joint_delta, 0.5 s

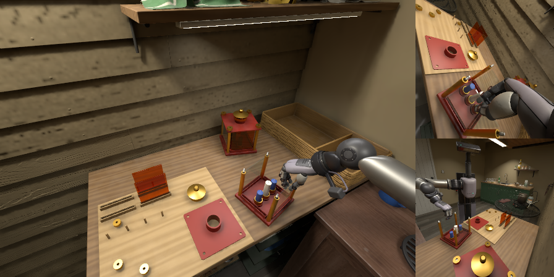R joints 116 77 66 102 -66 -58 -31, 486 -253 140, 0 0 -100, 64 77 0, 1, tips 12 32 105, 17 46 106, 4 45 105, -11 41 103. Torso joints 738. Base. Camera 137 -5 594, 79 -2 -61, -2 -100 0

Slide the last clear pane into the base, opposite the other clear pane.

R534493515490511457514499t499505499i500497499m500499500r501498499 B500500500
